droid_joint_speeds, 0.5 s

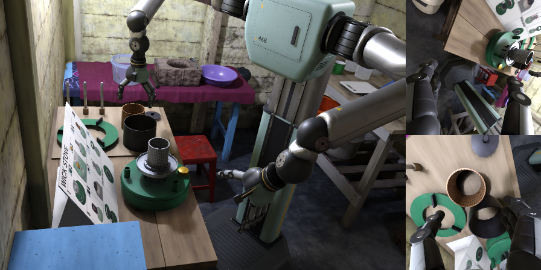R joints 102 84 -126 118 -67 -10 -8, 360 -442 162, 1 0 -100, -63 77 0, 112, tips 0 -66 145, 23 63 147, 0 64 147, -23 64 147. L joints 101 54 -124 92 -43 32 -141, 543 247 224, -4 -55 -84, -7 -83 55, 126, tips 0 76 145, 23 -74 146, 0 -74 147, -23 -74 146. Torso joints 833. Base. Camera 1170 642 846, -65 -56 -52, -71 69 14

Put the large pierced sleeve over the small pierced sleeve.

[-0.08, 0.10, -0.03, -0.12, 0.11, -0.02, -0.23, 0.11, 0.000, 0.000, 0.000, 0.000, 0.000, 0.000, 0.000, 0.000, 0.000, 0.000, 0.000, 0.000, 0.00, 0.00, 0.00, 0.00, 0.00, 0.00, 0.00, 0.00, 0.000, 0.000, 0.000, 0.000, 0.000, 0.000, 0.000, 0.000, 0.000, 0.000, 0.000, 0.000, 0.000, 0.000, 0.000, 0.000]
